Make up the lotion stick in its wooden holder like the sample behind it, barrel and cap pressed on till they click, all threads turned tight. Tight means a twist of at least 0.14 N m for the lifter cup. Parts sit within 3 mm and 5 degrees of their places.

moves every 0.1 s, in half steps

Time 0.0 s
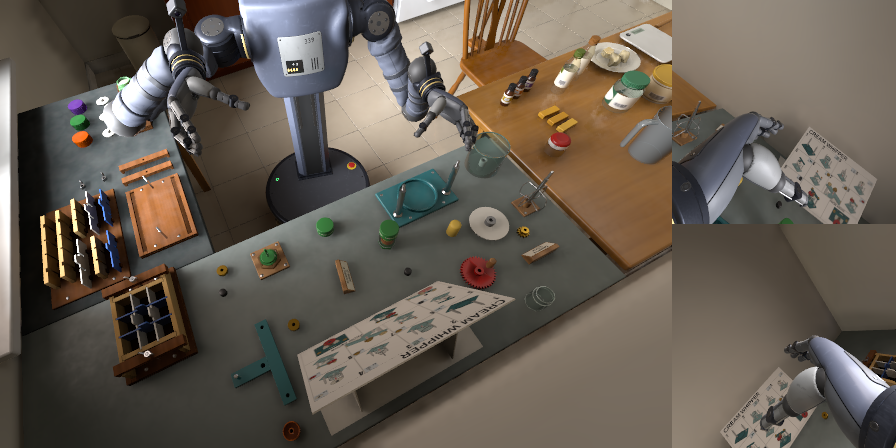C559 R447604365581521445446489417096t515488623i521606624m504606625r487607622l472604602e361649419 L559649397466522409408513538096t515512623i521394624m504394625r487393622l472396602e562711493

hold
R500496500 L500496500
R500486500e500486500 L500486500e500486500
R500472500e500472502 L500472500e500472502
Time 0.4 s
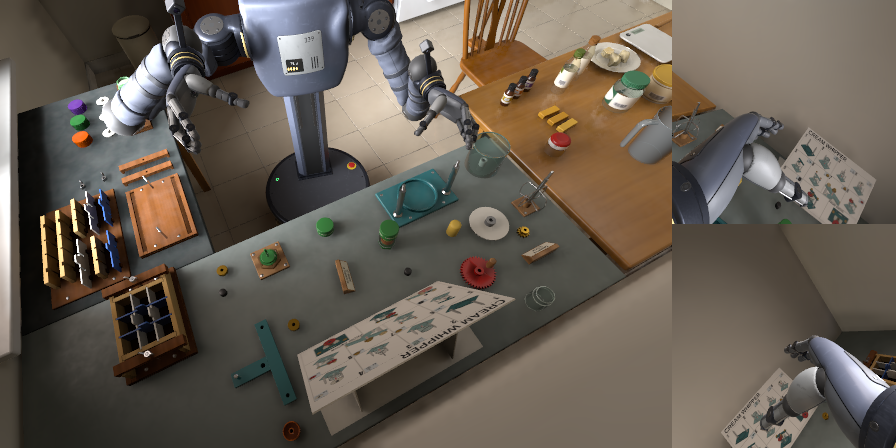C559 R447602365581521445446489417096t515488623i521606624m504606625r487607622l472604602e361648419 L559647397466523409408513538096t515512623i521394624m504394625r487393622l472396602e563710492

R500460502e500460500 L500460502e500460500
R500450502e502454498 L500450502e503456492
R500448500e504454497 L500448500e503454490
R500456498e502458498 L500456500e502456496
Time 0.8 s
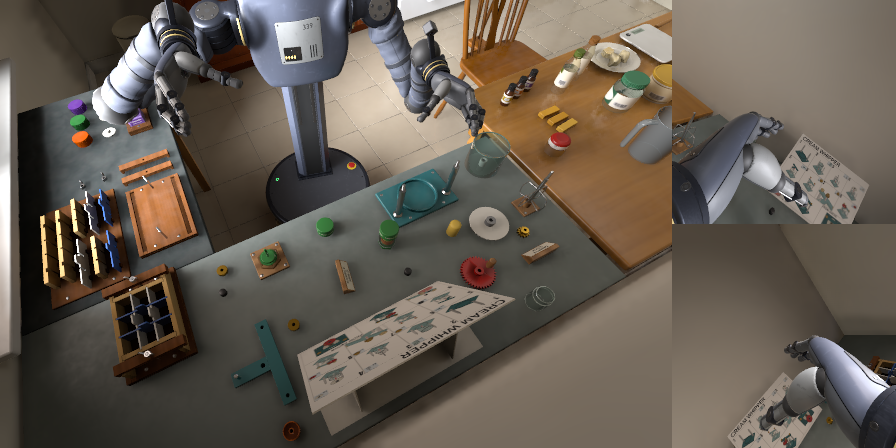C559 R447591365581521445446489417096t515488623i521606624m504606625r487607622l472604602e361638419 L559636397466522409408513537096t515512623i521394624m504394625r487393622l472396602e563700491

R500462500e500460500 L500462500e500460502
R500462502e498460502 L500462500e500460502
R500460502e500460502 L500460500e500460502
R500458500e500460500 L500460500e500460500
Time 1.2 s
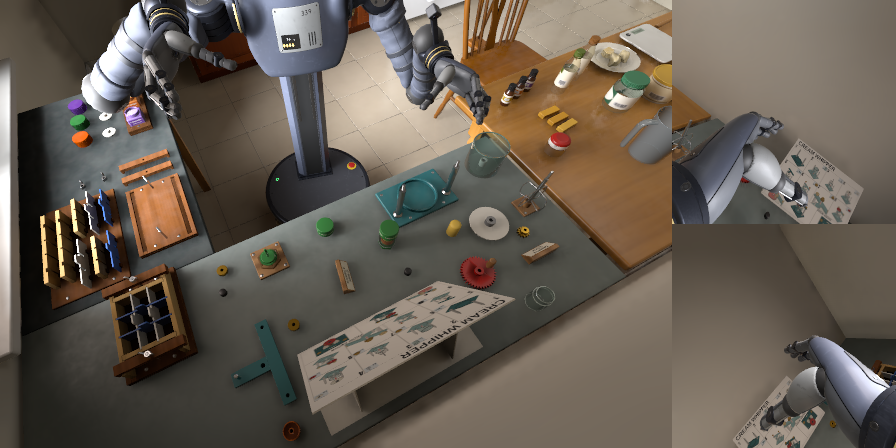C559 R447582365581521445446489417096t515488623i521606624m504606625r487607622l472604602e361629419 L559627397466522409408513537096t515512623i521394624m504394625r487393622l472396602e563691491

R500462500e500460500 L500462500e498462502
R500462500e500460500 L500460500e498460500
R500458500e500460500 L500458500e500460500
R500460500e500460500 L500462500e499460504
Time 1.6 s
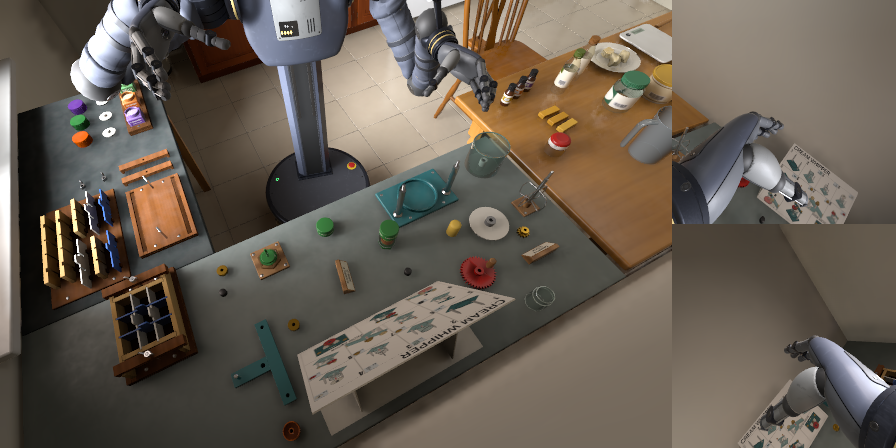C559 R447573365581521445446489417096t515488623i521606624m504606625r487607622l472604602e361620419 L559618397466522409408513537096t515512623i521394624m504394625r487393622l472396602e563682491

R500470500e496466503 L500472500e494466513
R500486500e495480505 L500484500e495478511
hold
L500500500
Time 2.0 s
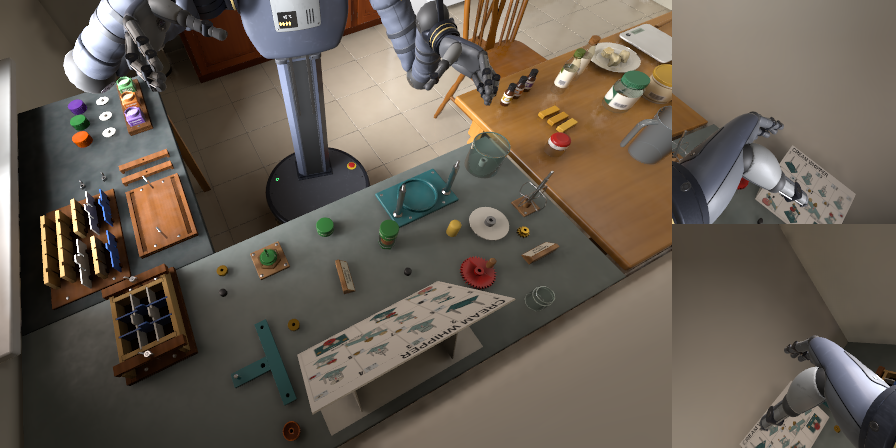C559 R447571365581521445446489417096t515488623i521606624m504606625r487607622l472604602e361616420 L559616397466523409408513538096t515512623i521394624m504394625r487393622l472396602e562677493

hold
hold
hold
Le515492506
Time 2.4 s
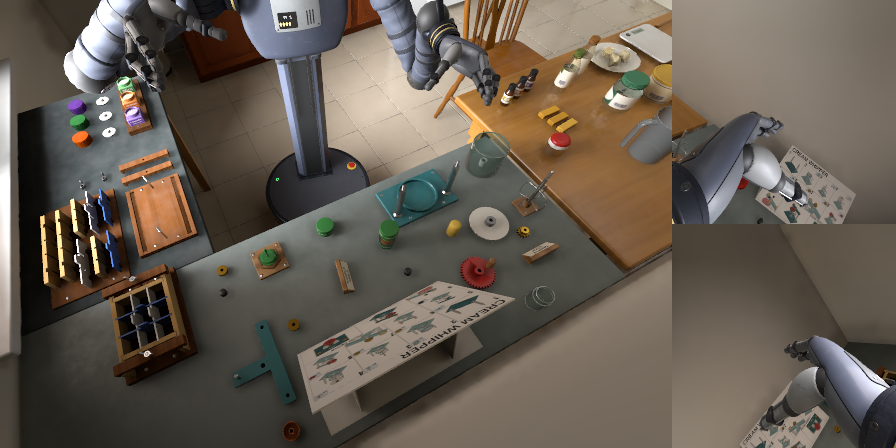C559 R447571365581521445446489417096t515488623i521606624m504606625r487607622l472604602e361616419 L559616397466522409408513537096t515512623i521394624m504394625r487393622l472396602e562677493

Le544476520
Le563464530
Le567456531
Le565452528
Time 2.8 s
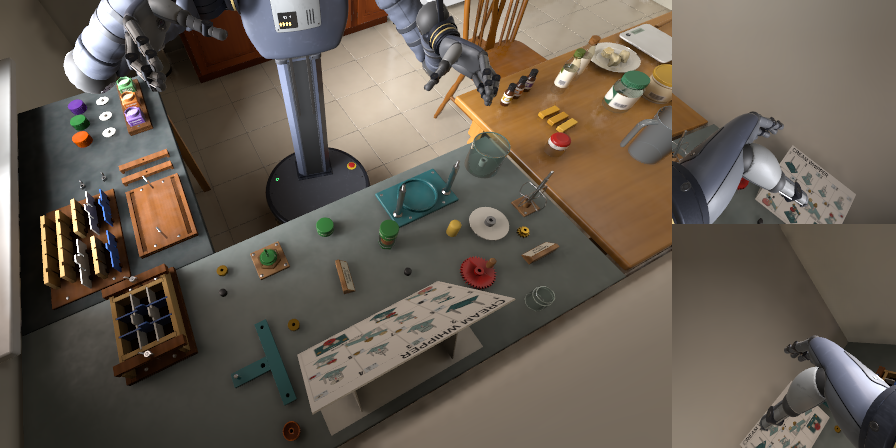C559 R447571365581521445446489417096t515488623i521606624m504606625r487607622l472604602e361616419 L559616397466522409408513537096t515512623i521394624m504394625r487393622l472396602e574670498

Le561448526
Le557444525
Le554442523
Le540454515
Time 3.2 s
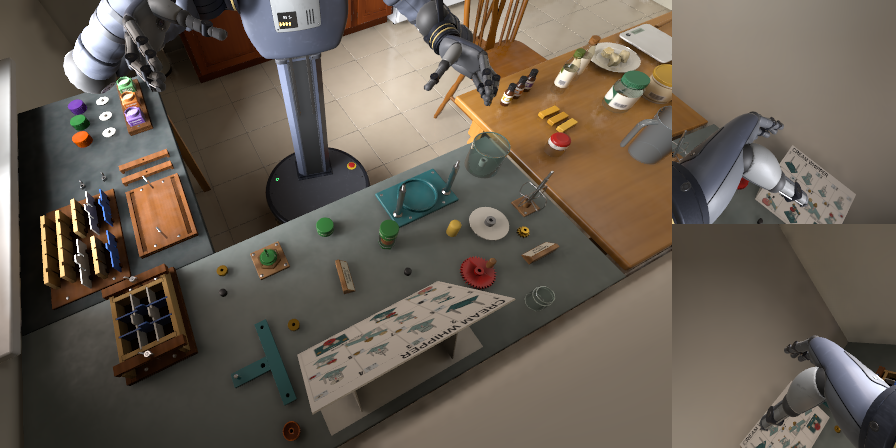C559 R447571365581521445446489417096t515488623i521606624m504606625r487607622l472604602e361616420 L559616397466522409408513537096t515512623i521394624m504394625r487393622l472396602e587659504

hold
R500498500
hold
hold
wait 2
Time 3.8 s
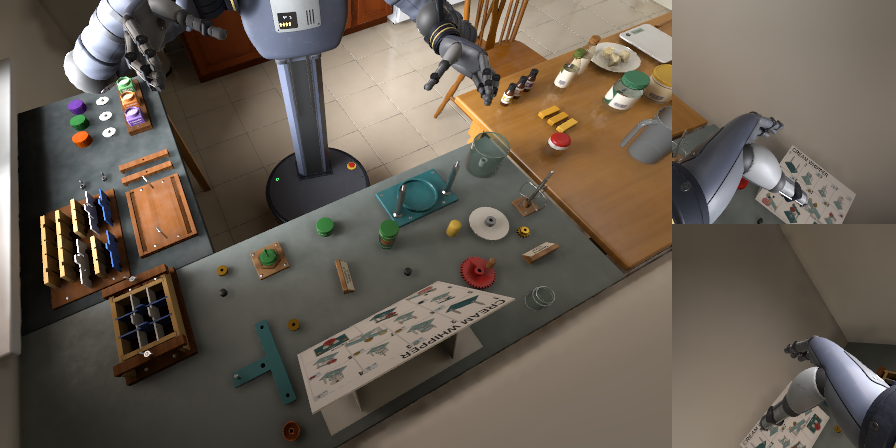C559 R447571365581521445446489417096t515488623i521606624m504606625r487607622l472604602e361616419 L559616397466522409408513537096t515512623i521394624m504394625r487393622l472396602e589656504

R504504501502498498500
R510512503507494493500
R516518504512488487500
R523524507516482482500e495512507
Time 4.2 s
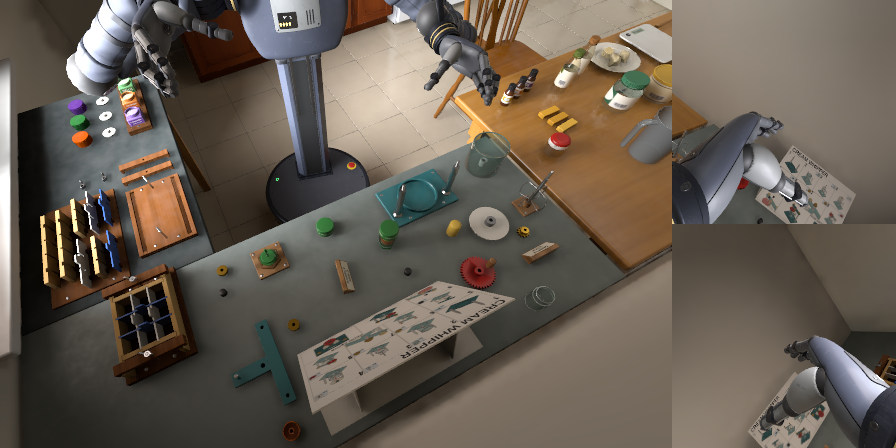C559 R450574366585519452451498413096t515488623i521606624m504606625r487607622l472604602e361617420 L559616397466522409408513537096t515512623i521394624m504394625r487393622l472396602e589656504

R527530509521480476500e493516509
R530534514528478471500e493522509
R534536518535474466500e495526509
R535538523539470461500e492530515
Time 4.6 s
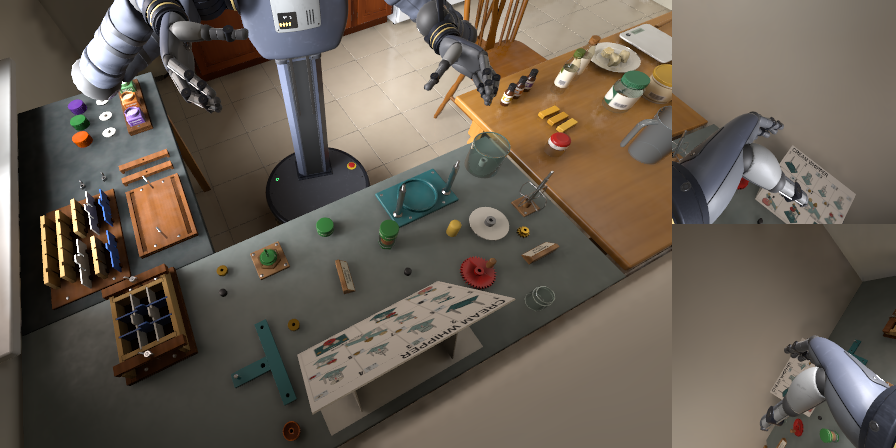C559 R458581370596506471471528409096t515488623i521606624m504606625r487607622l472604602e360622421 L559616397466522409408513537096t515512623i521394624m504394625r487393622l472396602e589656504

R533536528546470453500e494534517
R530530532553470446500e489534521
R526522534560472441500e491534521
R516516530566472438500e493534523
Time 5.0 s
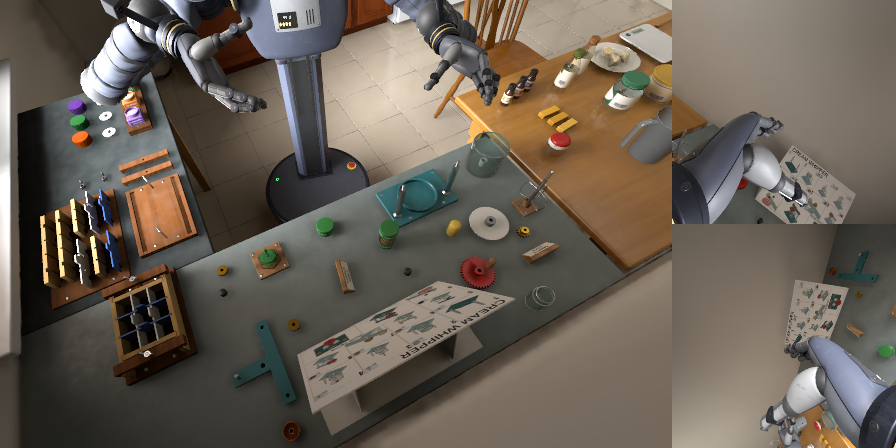C559 R464585378596473488511569428096t515488623i521606624m504606625r487607622l472604602e358629426 L559616397466522409408513538096t515512623i521394624m504394625r487393622l472396602e589656505

R507510525573474433500e490538529
R496502518580476429500e488538531
R483498508586478426500e488536535
R469498492590482423500e487536539
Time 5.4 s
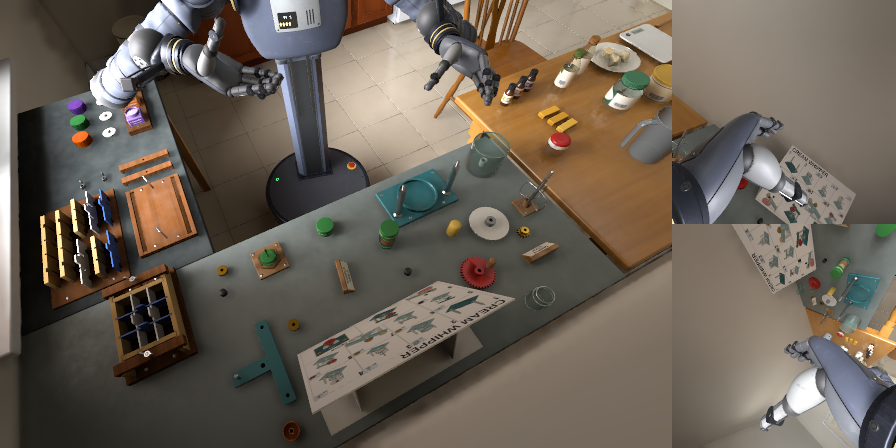C559 R461584380572436473562577485096t515488623i521606624m504606625r487607622l472604602e355638432 L559616397466523409408513538096t515512623i521394624m504394625r487393622l472396602e589656505

R456502478595486421500e487534541
R444510465597488420500e487532543
R434522451599492416500e486530545
R427538442601496416500e486526545
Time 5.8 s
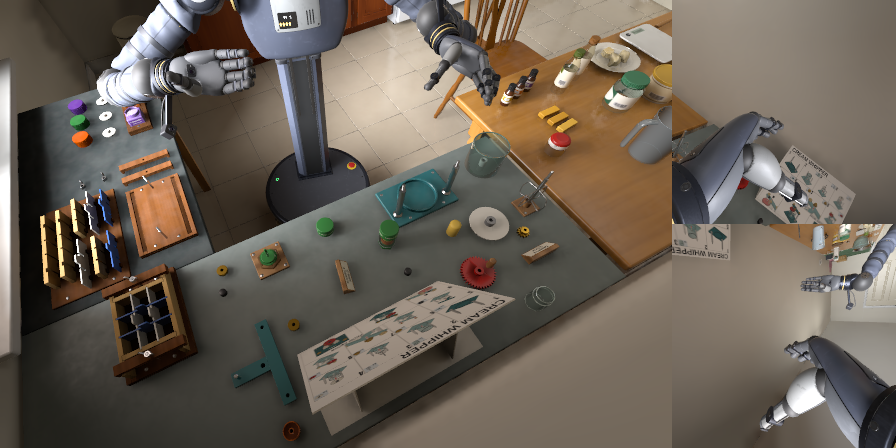C559 R446588369534442426594517530096t515488623i521606624m504606625r487607622l472604602e352644442 L559616397466522409408513538096t515512623i521394624m504394625r487393622l472396602e589656505

R419556437599498416500e488524547
R415574437597502418500e488520547
R415594441595508419500e486516547
R416608451593514421500e486512547
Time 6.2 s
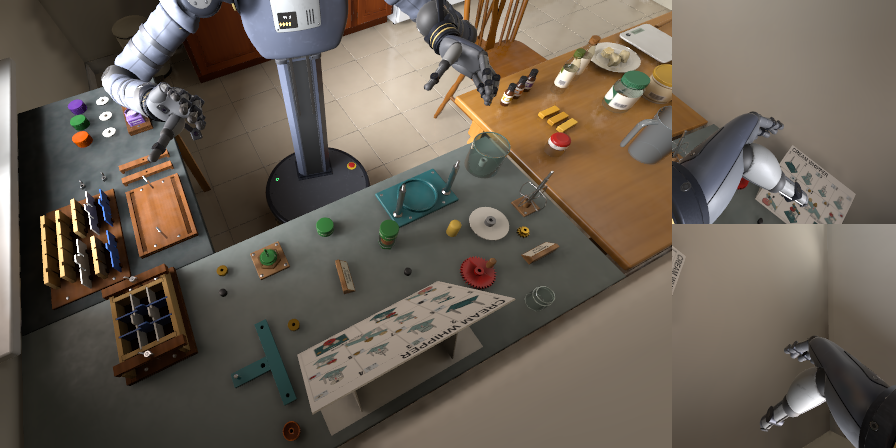C559 R426608355511497401580441511096t515488623i521606624m504606625r487607622l472604602e349648452 L559616397466523409408513538096t515512623i521394624m504394625r487393622l472396602e589656505

R418620463588518423500e486508545
R424630478584520428500e487506543
R430632493579524431500e487502541
R437630506577526437500e489498537
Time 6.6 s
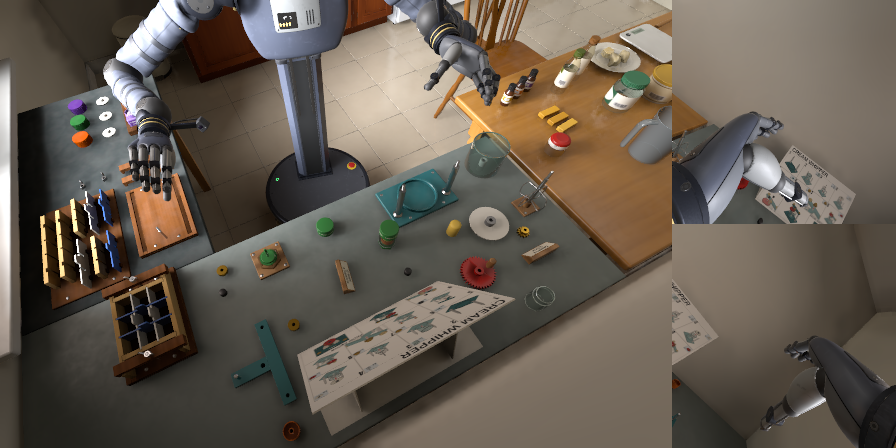C559 R410639351510553416536420453096t515488623i521606624m504606625r487607622l472604602e346650462 L559616397466523409408513538096t515512623i521394624m504394625r487393622l472396602e589656504

R443624517570528444500e490498535
R452616528563530452500e490496531
R459604535558528457500e491494527
R465590538551526464500e491494523
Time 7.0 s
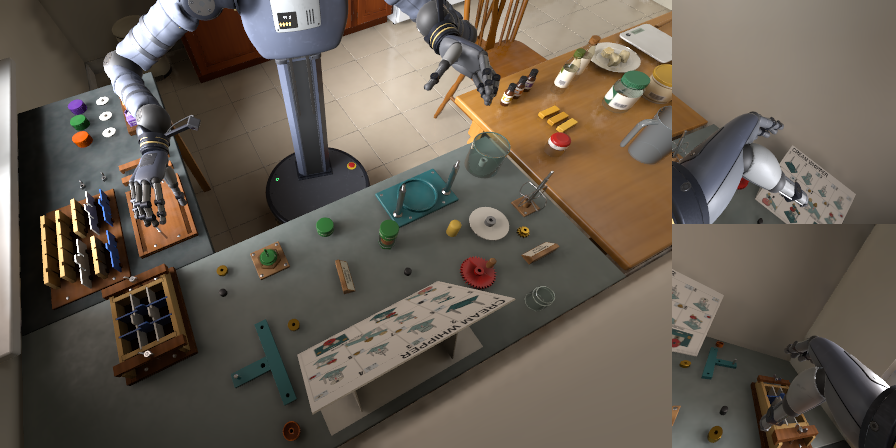C559 R400665359520582446496445416096t515488623i521606624m504606625r487607622l472604602e343649469 L559616397466522409408513538096t515512623i521394624m504394625r487393622l472396602e589656505

R471578539544524471500e494494519
R479566538537522477500e494494515
R484552534531518480500
R489538527524514485500
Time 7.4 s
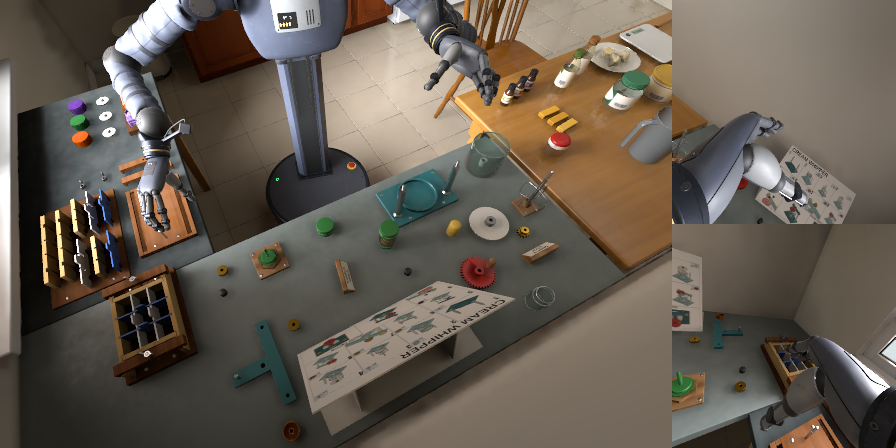C559 R395679367528589465475472407096t515488623i521606624m504606625r487607622l472604602e342648474 L559616397466522409408513538096t515512623i521394624m504394625r487393622l472396602e589656504

R492524519517510492500
R497512510508506497500
R499504504
hold
hold
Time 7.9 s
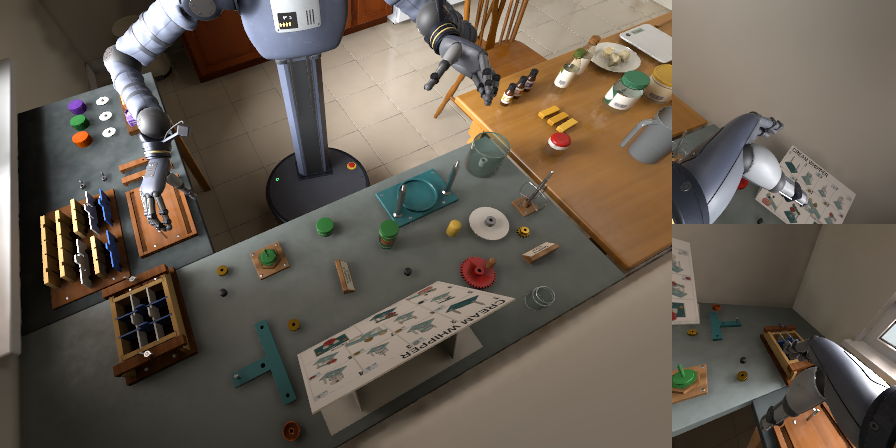C559 R395682370529590469471478407096t515488623i521606624m504606625r487607622l472604602e342648475 L559616397466522409408513537096t515512623i521394624m504394625r487393622l472396602e589656504

hold
B500500495
B500500482
R498500500 B500500465
L496498499 B500500450
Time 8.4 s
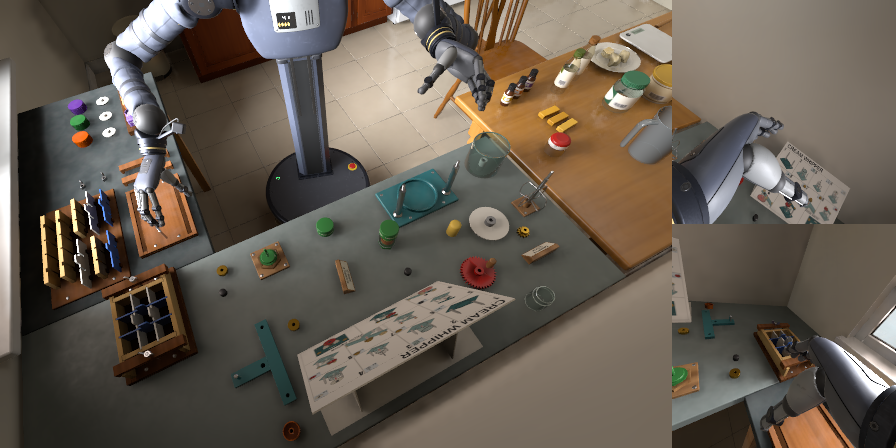C559 R387682373528591468466478409096t515488623i521606624m504606625r487607622l472604602e340648481 L553616393461522411410513542096t515512623i521394624m504394625r487393622l472396602e588656498

R496500501 B500500440
L496500499 B500500435
R500500502 B500500435
L500500500 B500500440
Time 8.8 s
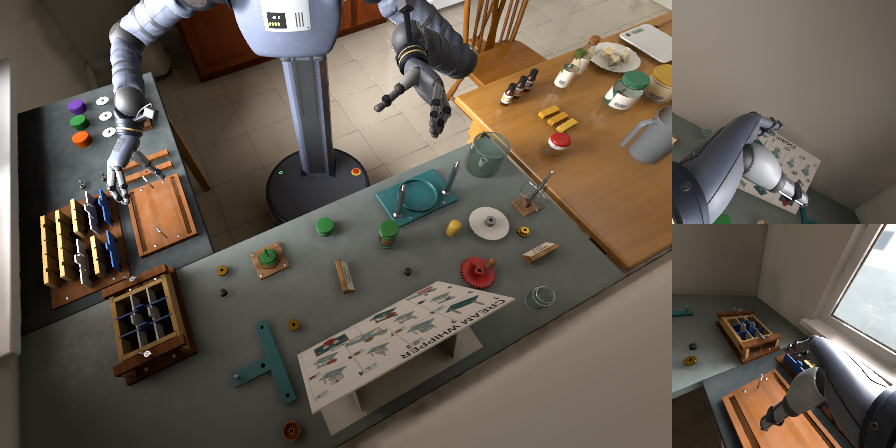C559 R362682391521590463449478417096t515488623i521606624m504606625r487607622l472604602e336648506 L527616378445523420420513559096t515512623i521394624m504394625r487393622l472396602e583656474

B500500450
L502500500 B500500464
R502500498 B500500481
L504500501 B503500495
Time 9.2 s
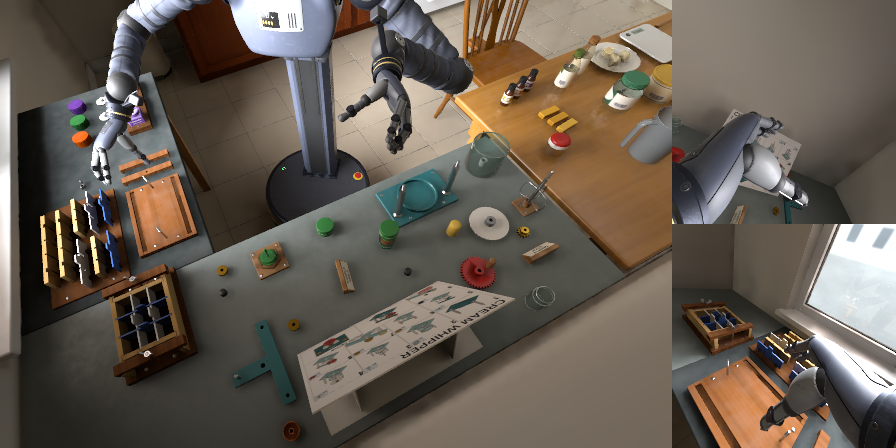C559 R348682404517590461440478423096t515488623i521606624m504606625r487607622l472604602e337648521 L511615371436523427428513568096t515512623i521394624m504394625r487393622l472396602e578656460

L506500501 B511500501
R502500496 B524500501
B536500500
B546500499
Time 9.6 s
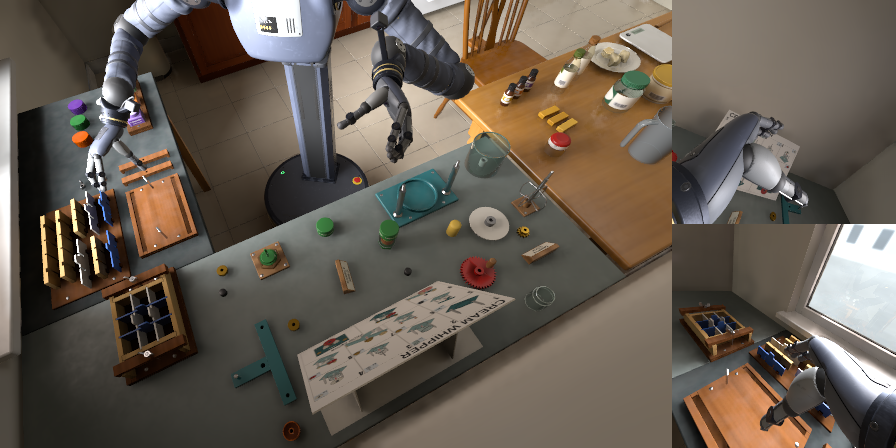C559 R348681395516590460440477423096t515488623i521606624m504606625r487607622l472604602e335648511 L511615363436522427427514567096t515512623i521394624m504394625r487393622l472396602e577656451

B554500499
B559500499
B562500499
B563500498
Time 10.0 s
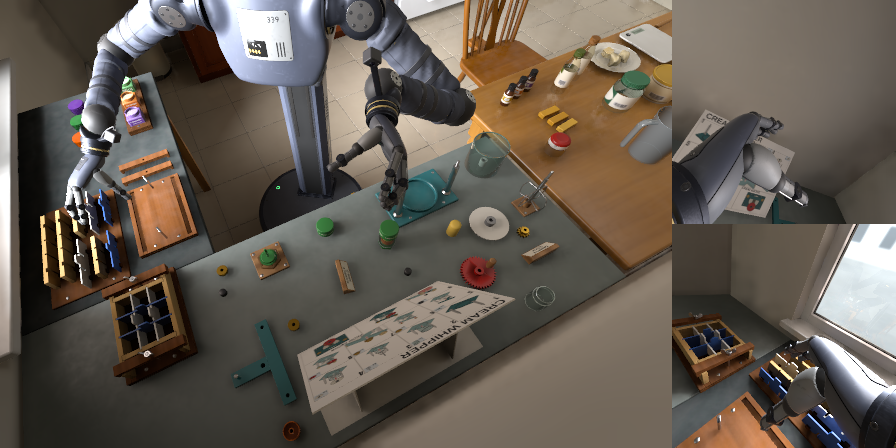C559 R343682369516590461440478423096t515488623i521606624m504606625r487607622l472604602e331648486 L506615337436522427428513568096t515512623i521394624m504394625r487393622l472396602e573656426

B561500498
B556500499
B549500499
B540500499
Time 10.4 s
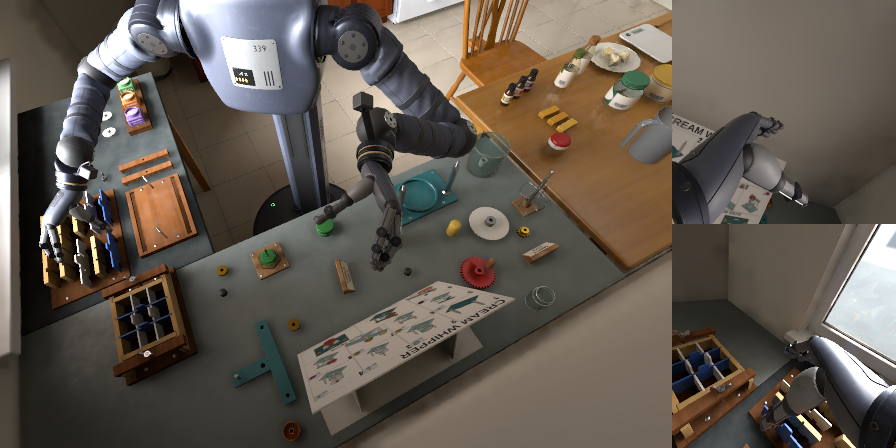C559 R339682344516591461439478424096t515488623i521606624m504606625r487607622l472604602e328648462 L502616311435523427428513568096t515512623i521394624m504394625r487393622l472396602e569656401

B530500499
B518500500
B506500501
B500500507
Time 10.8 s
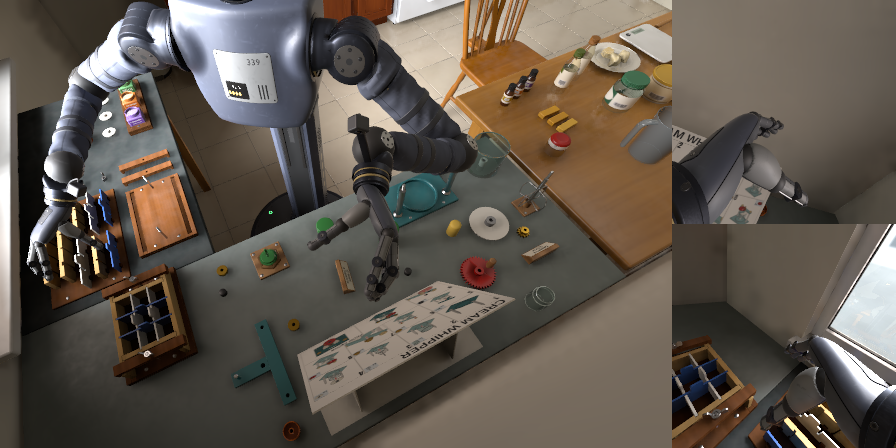C559 R337682335516591461439478424096t515488623i521606624m504606625r487607622l472604602e326648453 L500616302435523427428513568096t515512623i521394624m504394625r487393622l472396602e567656392

B499500518
B500500530
R501502494 B500500540
L502502496 B500500549
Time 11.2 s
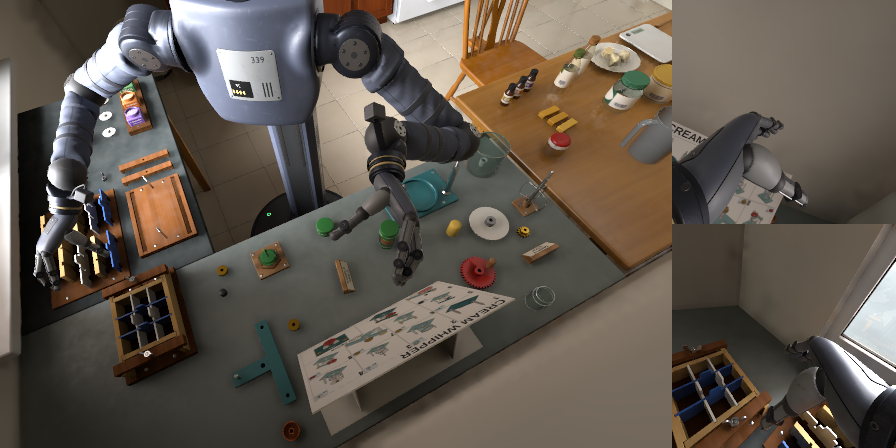C559 R346682327519590462446478419096t515488623i521606624m504606625r487607622l472604602e326648443 L512616307441523422423513562096t515512623i521394624m504394625r487393622l472396602e571656401

R502500500 L504500502 B500500557
R504498502 B500500564
B500500570
B500500574
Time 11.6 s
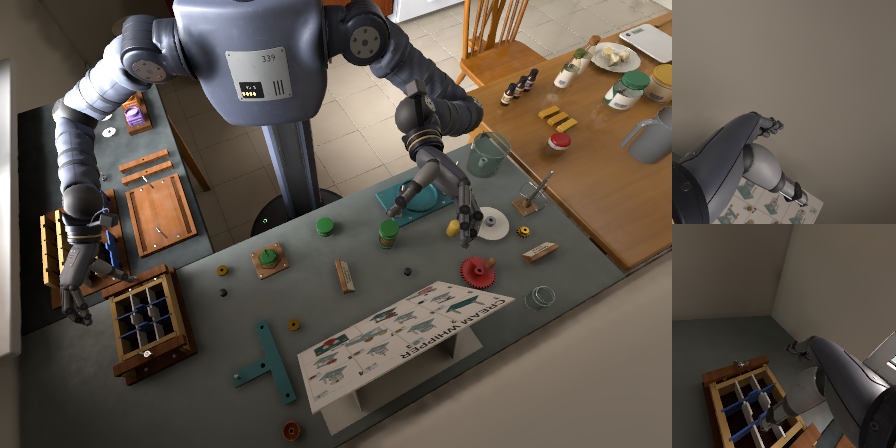C559 R371682309526590466462478410096t515488623i521606624m504606625r487607622l472604602e329649418 L537615322458522412412513546096t515512623i521394624m504394625r487393622l472396602e577656425

B500500576
B500500577
B500500577
L502500502 B500500576
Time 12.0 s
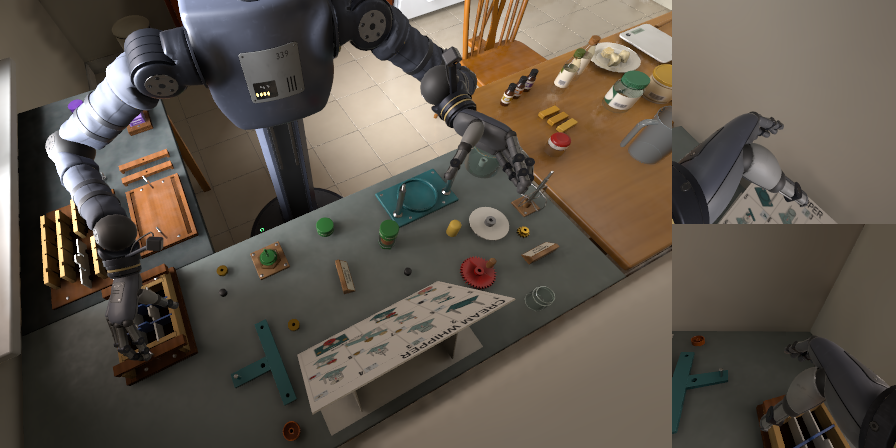C559 R405682293533590474484478404096t515488623i521606624m504606625r487607622l472604602e338649389 L564616344479522405404513524096t515512623i521394624m504394625r487393622l472396602e578656455

B500500572
L500500500 B500500567
B500500560
B500500552
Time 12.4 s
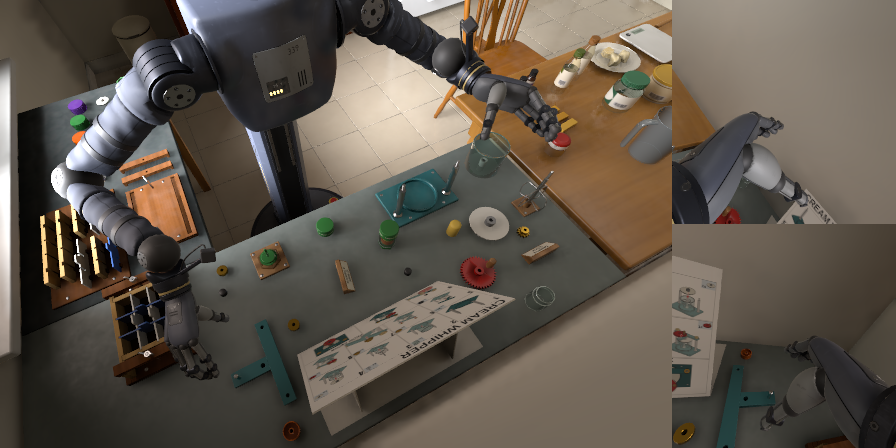C559 R438682286538591481505478403096t515488623i521606624m504606625r487607622l472604602e352649367 L582616370499522403401513504096t515512623i521394624m504394625r487393622l472396602e573656481

L498500498 B500500543
R498500500 B500500533
B500500523
R498500500 L498498500 B500500512
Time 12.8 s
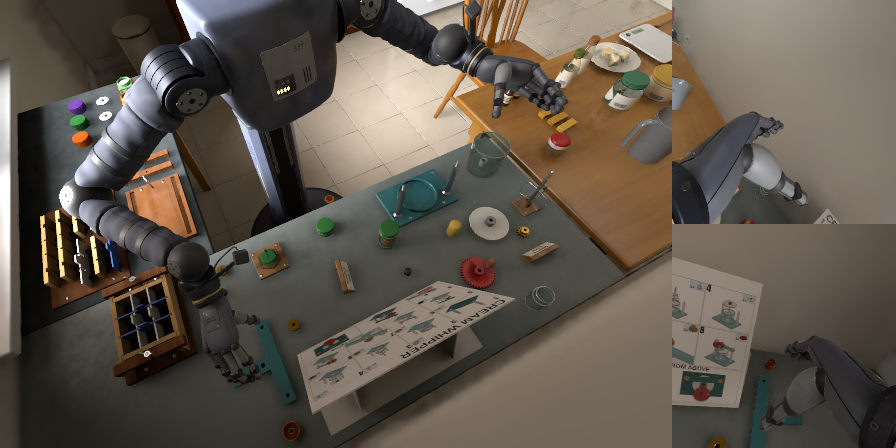C559 R454682286540591485515478404096t515488623i521606624m504606625r487607622l472604602e361649356 L589616383509523403401513494096t515512623i521394624m504394625r487393622l472396602e568656493

R496500499 L496498498
hold
hold
hold
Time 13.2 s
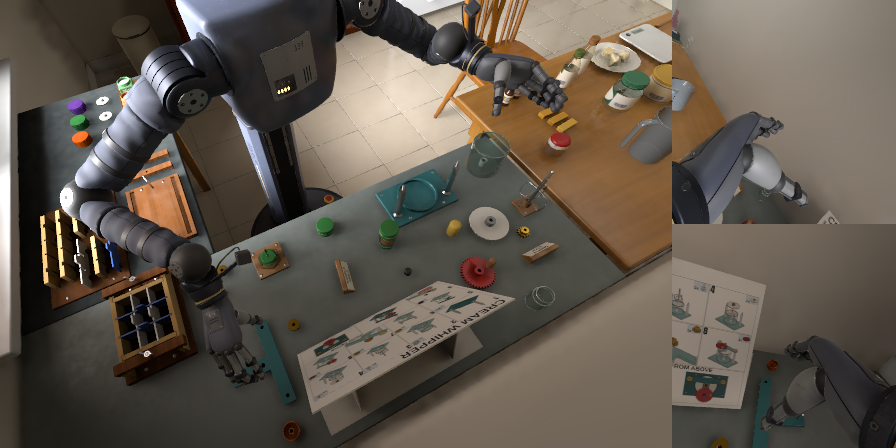C559 R455682285540590486516478404096t515488623i521606624m504606625r487607622l472604602e361648356 L589616384511523403401513492096t515512623i521394624m504394625r487393622l472396602e568656493

hold
hold
Rr500499500
Ri501500500m501500500r500480501l501492504
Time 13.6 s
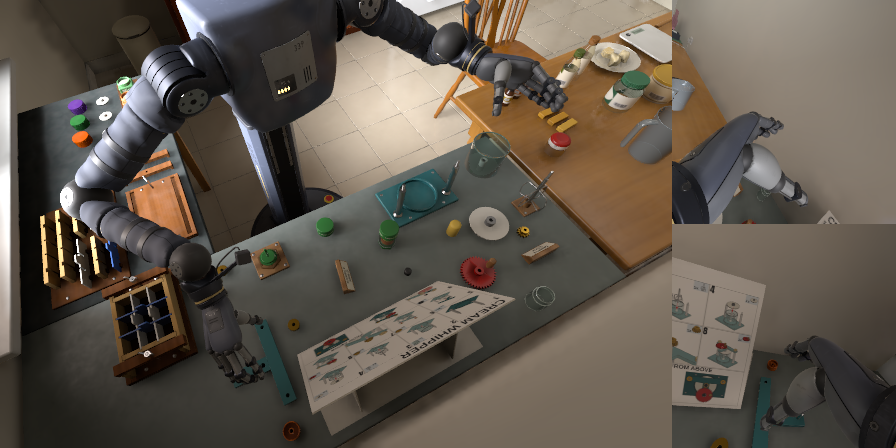C559 R455682285540590486516478404096t515488623i521606624m504606625r487605622l472604602e361648356 L589616384511522403401513492096t515512623i521394624m504394625r487393622l472396602e568656493

Ri502500500m502500500r501448487l503463506
Ri502500500r502438457l507439486
Rr502459447l506448460
Rl504474456
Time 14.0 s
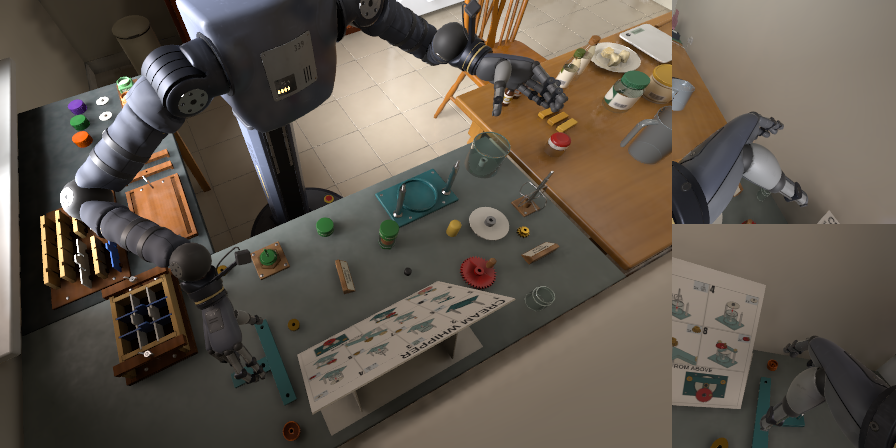C559 R455682286540590486516478404096t515488623i523606624m506606625r489540575l479539578e361648356 L589616384511522403401513492096t515512623i521394624m504394625r487393622l472396602e568656493

Rr501499488l501496472
Rr501500498
Rr500500498l500501497
Rr500501497l500500498 Lr500502500
Rr500500498 Li501500500m501500500r500520501l501508504
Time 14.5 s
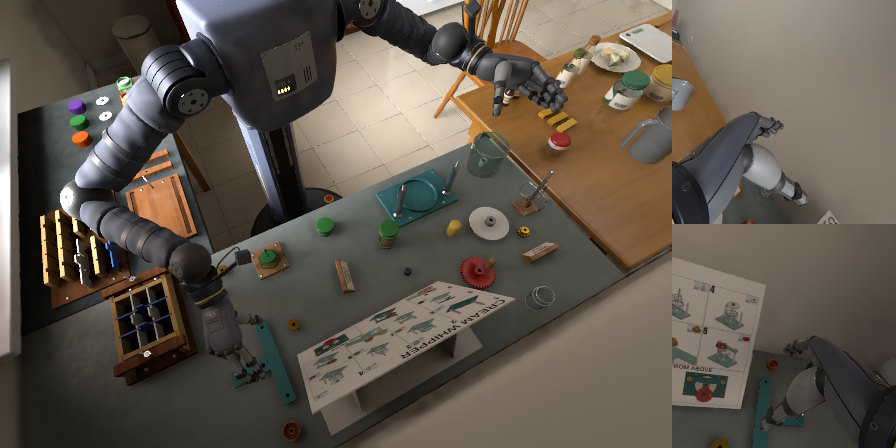C559 R455682285540590486516478404096t515488623i523606624m506606625r490540568l479539561e361648356 L589616384511522403401513492096t515512623i521394624m504394625r487393622l472396602e568656493

Rr500500498l500500499 Li502500500r501551487l503537506
Rr500500499 Li502500500m502500500r502562457l507561486
Lr502541448l506552460
Lr502514463l504526456
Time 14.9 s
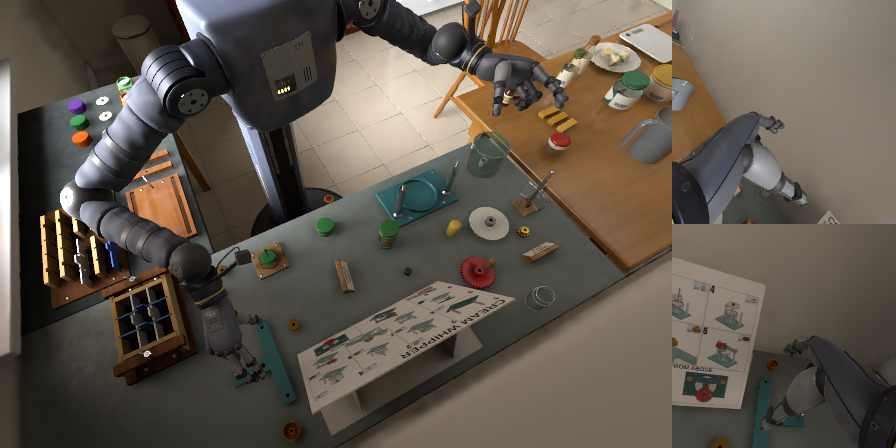C559 R455682285540590486516478404096t515488623i523606624m506606625r490540566l479539560e361648356 L589616384511523403401513492096t515512623i523395624m506394625r489459583l478457589e568656493

Lr501501487
hold
R502502498500498500500t500504501i500493501m500496500 L500504498t500496501i500507501m500504500r500499496l500499495
R508510481499490506500t500512501i500485501m500488500 L503522492506500501500t500488501i500515501m500512500
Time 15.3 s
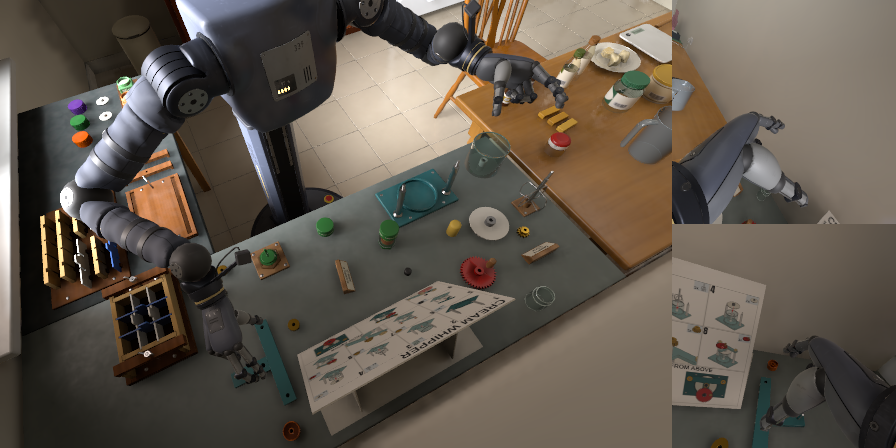C559 R456682285540590486516478404096t515489623i523603625m506605625r490540566l479539560e361648356 L589616384511522403401513492096t515511623i523397625m506395625r490460569l479462562e568656493

R513520461500482512500i501486501m500488500 L506546483514500502500i501514501m500512500
R520532440500472516500t500512500i501495500m500488500 L509568473522500505500t500487500i501511500m500512500
R525542427499464520500t500505500i500496500m500495500 L510584469526500505500t500493500i500504500m500511500e502504486
R527544417499460524500t500505500m500495500 L508594471530500506500t500494500i500504500m500505500e502506486
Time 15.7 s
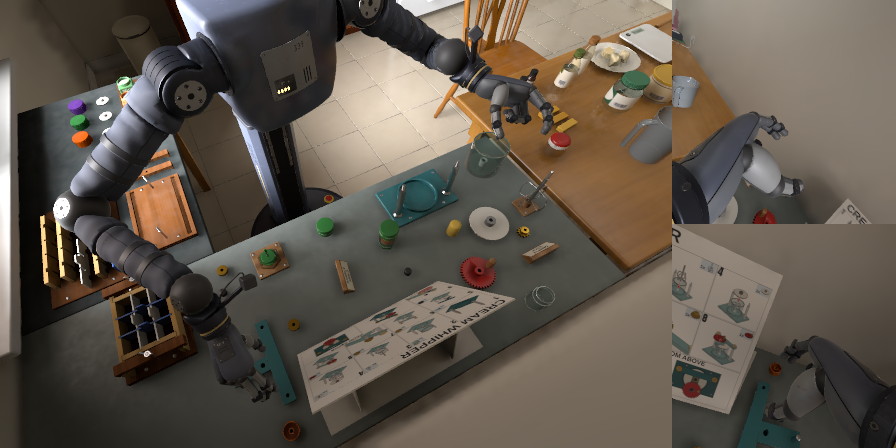C559 R460689274531595493538481409073t515503624i524591626m506591625r490540566l479539560e368643343 L591630379510537407401512494070t515496624i524413626m506411625r490459566l478461560e568658491

R529544415497456524500t500512500i499494500m500495500r500500499l500500499 L505600474531500506500t500498500i500499500m501500500e498510484
R531546415497456524500t500502500i500499500m500498500r499500500l501500500 L501602480530500506500t500486500i500506500m500504500r500500499l501500499e494512481
R533548417499456524500i500501500r499500500 L494602485531498506500t500498500i500501500m500502500r500501500l501500500e494516483
R529552429499458524500r500500501 L487602492531500506500t500487499i499507500m500508499r500500499l500500499e490516483
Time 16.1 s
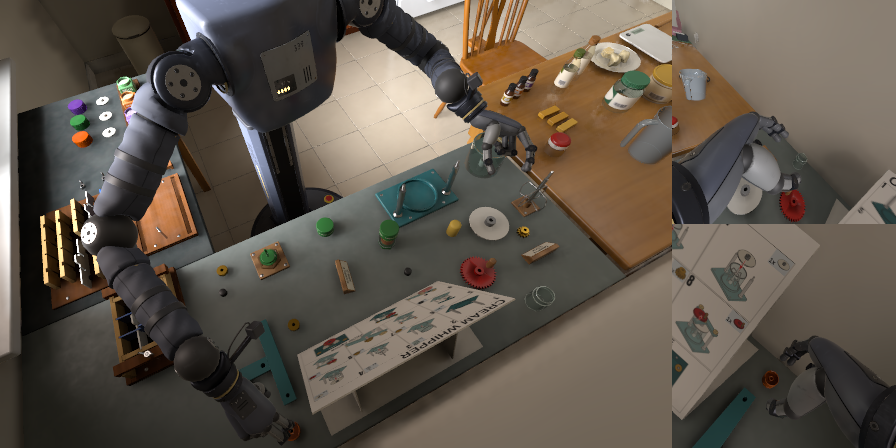C559 R465700255514599500568490427065t515508624i523587626m506588625r490540566l479539559e388646330 L591654375508558419400508496057t515487624i524416626m506415625r490460565l479461559e567661487

R525554445497460522500 L480600499531500506500t500504500i500499500m500499500r500500501l500500501e487516488
R516550472498468518500 L470598512531500506500m500499500e487516494
R507538491497478512500 L463594522530500504500t500507500e484516500
R500522500497490506500 L459592525530500504500m500499500e482518500
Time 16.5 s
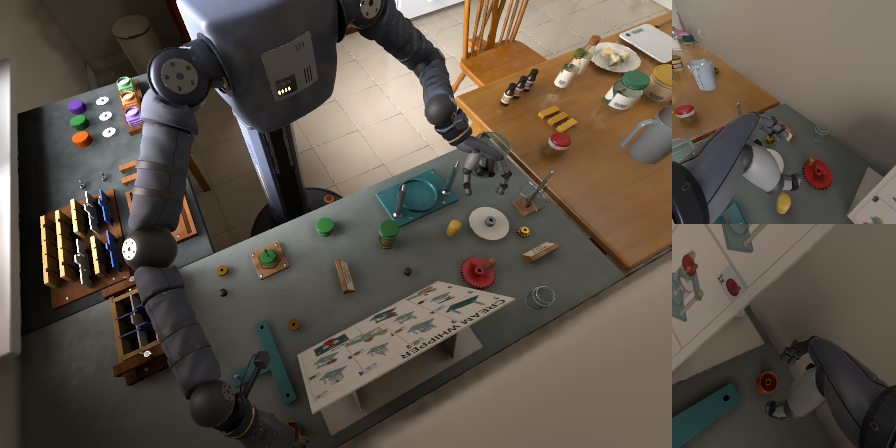C559 R469710248501600500584500446067t515506624i523588626m506588625r490540567l479539560e406647325 L585676377505575434400505497060t515490624i524416626m506415625r490460566l479461560e564664486

L459590523530500506500e480518495
L468590512528500506500e482520486
R500502500500500500500 L480586501526500505500l500500499e483520478
L491568495522500505500e487516474
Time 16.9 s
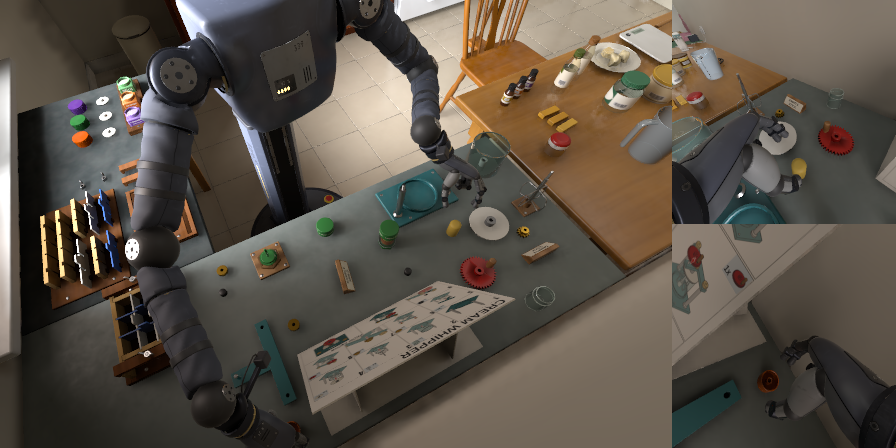C559 R468711248500600500585500447067t515506624i523588626m506588625r490540567l479539560e407648325 L578694381503586450400502498061t515491624i524415626m506415625r490460566l479461560e559669483

L497546494514500502500e493512477
L499522496508500501500
R500498500
hold
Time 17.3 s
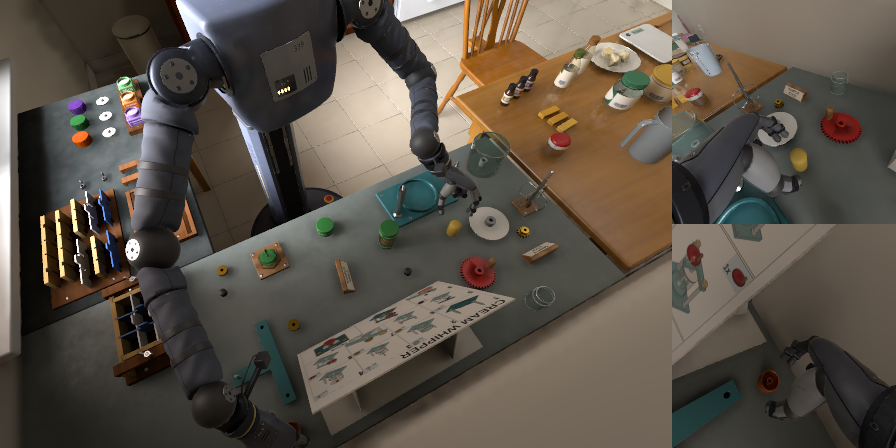C559 R468711248500600500585500447067t515506624i523588626m506588625r490540567l479539560e407648325 L577703380501591458400500498061t515491624i524415626m506415625r490460566l479461559e559670480

L500500500
R500502500t500505500i500497500m501496500 L502504498t500495500i500503500m500504500
R502514500t500506500i500496500m501495500 L505518493t500494500i500504500m500505500
R504526501i500496500m500495500 L508532487i500504500m500505500
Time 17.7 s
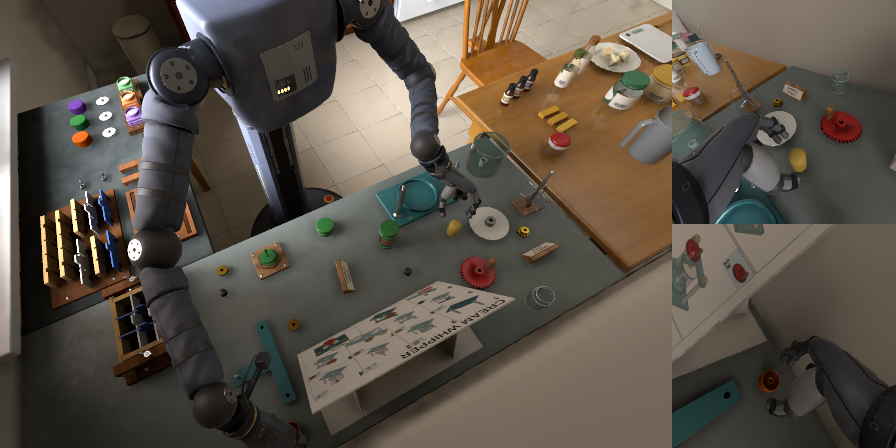C559 R469713248500600500585500447059t515510624i523585626m507584625r490540567l479539560e408648325 L578706379501591458400500498053t515487624i524418626m506419625r490460566l479461559e558671479

R504534501t500505500i500496500m500495500 L506540483t500496500i500505500m500505500
R502534498t500504500i500496500m500495500 L504542484t500496500i500505500m500505500
R500528500t500504500i500495500m500495500 L500534488t500496500i500505500m500505500
R498518500t500504500i500495500m500495500 L499522492t500496500i500506500m500505500
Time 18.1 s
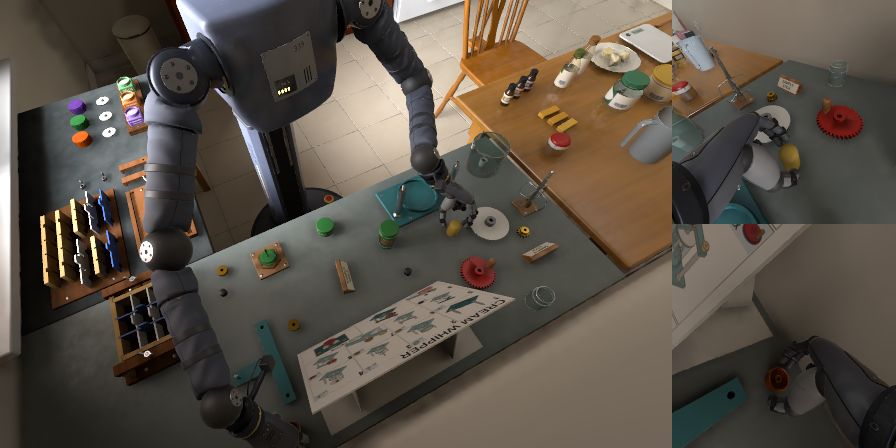C559 R469720247500600500585500447049t515515624i523580626m506578625r490540567l479539560e412650325 L579714376501591458400500498043t515482624i524424626m506425625r490460566l479461559e556673477

R500510500t500504500i500495500m500495500 L501510496t500497500i500506500m500505500
Rt500504500i500495500m500495500 Lt500497500i500506500m500505500
R500500500t500504500i500495500m500495500 L500500500t500497500i500506500m500505500
Rt500504500i500494500m500495500 Lt500496500i500506500m500505500
